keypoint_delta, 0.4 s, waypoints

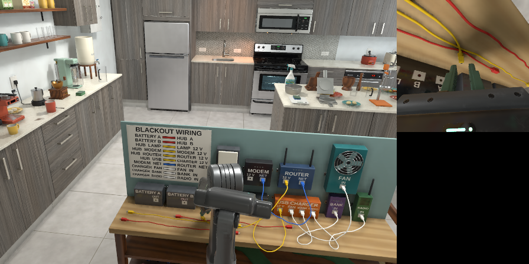R 49 926 1165, -28 86 42, -83 0 -55, 22. Base. Camera 983, 1 40 92, 100 -2 0

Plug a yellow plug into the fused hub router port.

R497517509504500502496500497 B500500500
